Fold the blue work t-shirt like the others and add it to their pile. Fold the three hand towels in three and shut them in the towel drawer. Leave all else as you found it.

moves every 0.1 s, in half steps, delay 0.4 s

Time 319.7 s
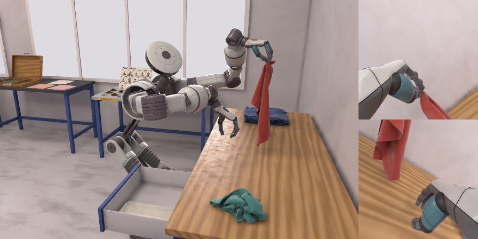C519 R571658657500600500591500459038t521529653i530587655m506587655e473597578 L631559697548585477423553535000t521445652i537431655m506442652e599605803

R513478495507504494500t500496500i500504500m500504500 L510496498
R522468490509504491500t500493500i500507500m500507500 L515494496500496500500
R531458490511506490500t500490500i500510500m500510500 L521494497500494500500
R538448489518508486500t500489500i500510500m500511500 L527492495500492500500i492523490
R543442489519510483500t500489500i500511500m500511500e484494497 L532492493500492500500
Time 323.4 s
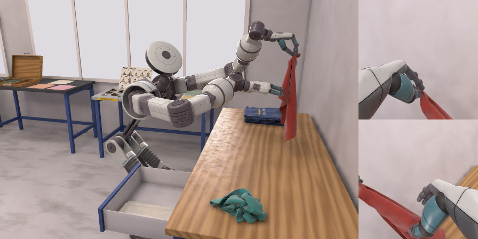C519 R640598673581531550553500415074t521511653i530605655m506605655e503608590 L666548691553585497415553504000t521445652i536432655m507441652e597590782

hold
hold
hold
hold
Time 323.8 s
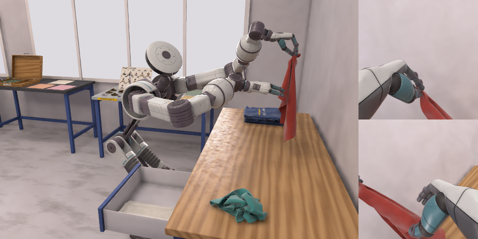C519 R640598673581531550553500415074t521511653i530605655m506605655e503608590 L666548691553585497415553504000t521445652i536432655m507441652e597590782

hold
hold
hold
hold
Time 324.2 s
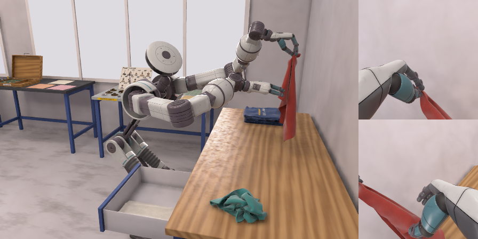C519 R640598672581531550553500415074t521511653i530605655m506605655e503608590 L666548691553585497415553504000t521445652i536432655m507441652e597590782

hold
hold
hold
hold
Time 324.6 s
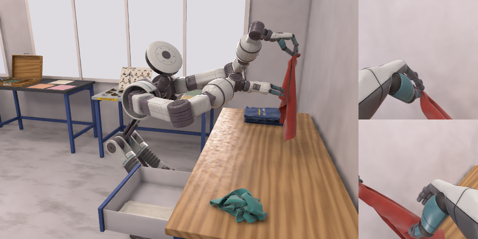C519 R640598672581531550553500415074t521511653i530605655m506605655e503608590 L666548691553585497415553504000t521445652i536432655m507441652e597590782

hold
hold
hold
R505502503
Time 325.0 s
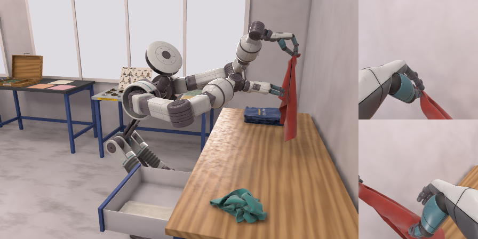C519 R640598672581531550553500415074t521511653i530605655m506605655e503608590 L666548691553585497415553504000t521445652i536432655m507441652e597590782

R510506507
R516508512
R522510515
R526512519
R530514521e528504520
R530512521e526502519
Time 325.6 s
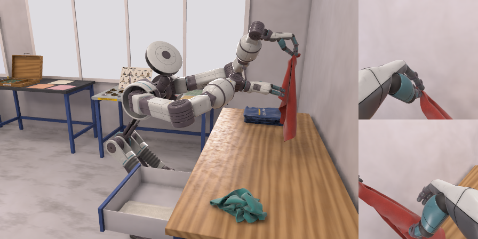C519 R641599673581531550553500415074t521511653i530605655m506605655e505609592 L666548691553585497415553504000t521445652i536432655m507441652e597590782

R527510517e523500517
R522510515502500501500
R517506510
R512506508500500500500
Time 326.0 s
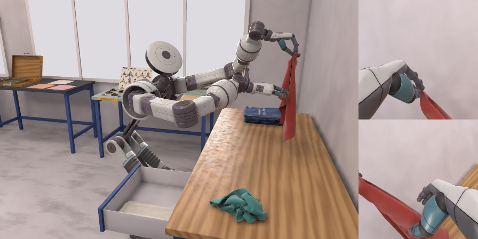C519 R646602677580531551553500415074t521511653i530605655m506605655e510610595 L666548691553585497415553504000t521445652i536432655m507441652e597590782

R508504506
hold
hold
hold
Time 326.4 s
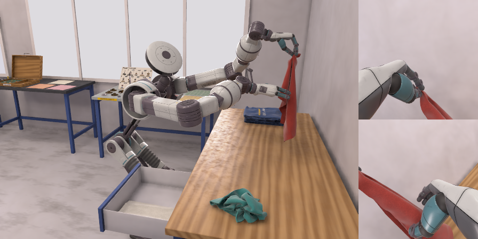C519 R652604680580531551553501415074t521511653i530605655m506605655e514610598 L666548691553585497415553504000t521445652i536432655m507441652e597590782

hold
hold
Rt500503500i500499500m500498500
Rt500507500i500495500m500495500
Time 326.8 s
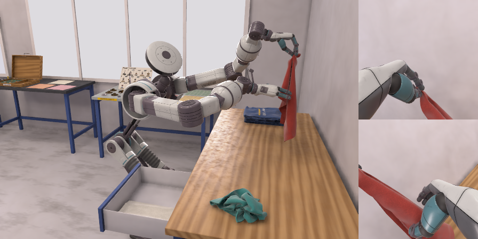C519 R653604681580531551554500416074t521511653i530605655m506605655e515611599 L666548691553585497415553504000t521445652i536432655m507441652e597590782

Rm500495500
Ri500495500m500495500
Rt500503500i500495500m500494500
Rt500503500i500495500m500494500
